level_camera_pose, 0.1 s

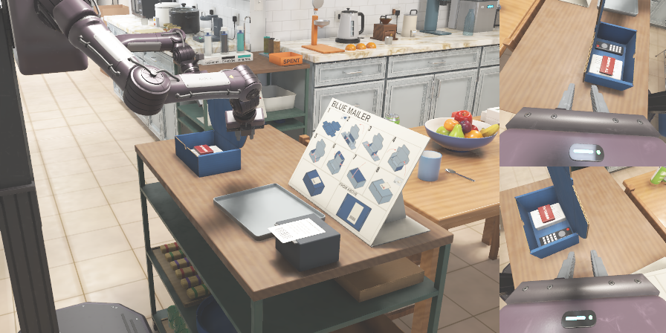R -18 531 1559, -1 74 67, 99 -7 9, 30. L -172 525 1927, 39 75 -53, -80 0 -60, 30. Base. Camera 1545, 0 38 93, 100 1 0
R495633640499574567599493509030 L457631732539575447420500440030 B500500500

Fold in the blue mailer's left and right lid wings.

R499632643486574566598499522030
